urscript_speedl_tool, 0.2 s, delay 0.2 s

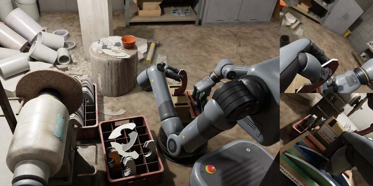R 338 938 1047, -5 100 1, -97 -5 -26, 2, tips 16 36 123, 24 55 125, 6 54 124, -14 43 56. L 225 794 1072, 94 34 5, 10 -14 -99, 0, tips 16 -36 123, 24 -52 123, 6 -52 125, -13 -48 121. Base. Camera 1302, 1 65 76, 100 -2 0

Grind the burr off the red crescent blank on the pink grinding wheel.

speedl(in_tool([0.000, 0.000, 0.000, 0.00, 0.00, 0.00]), a=5) # right
rq_move(212) # right
set_thumb([0.000, -0.024, 0.000]) # right
set_index([0.006, 0.034, 0.000]) # right
set_middle([0.000, 0.036, 0.000]) # right
set_ring([-0.001, -0.005, 0.025]) # right
speedl(in_tool([0.130, 0.006, -0.042, 0.00, 0.00, 0.00]), a=5) # left
rq_move(255) # left
set_thumb([0.000, 0.000, 0.000]) # left
set_index([0.000, 0.000, 0.000]) # left
set_middle([0.000, 0.000, 0.000]) # left
set_ring([0.000, 0.000, 0.000]) # left
set_base([0.000, 0.000, 0.00])
